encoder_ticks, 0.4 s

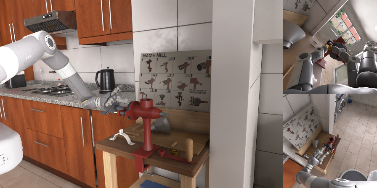R joints -38 64 -15 80 -102 115 148, 657 24 170, 14 -99 0, -70 -10 71, 13, tips 0 -19 176, 30 116 165, 0 17 178, -30 117 163. Torso joints 796. Base. Camera 9 -628 389, 73 66 -18, 66 -75 -4
1619,2780,1882,2955,889,3355,3736,13,0,-19,176,30,116,165,0,17,178,-30,117,163,796,0,0,2048

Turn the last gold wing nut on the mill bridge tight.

1618,2780,1877,2958,892,3350,3682,12,0,-20,176,30,116,165,0,17,178,-30,117,163,796,0,0,2048
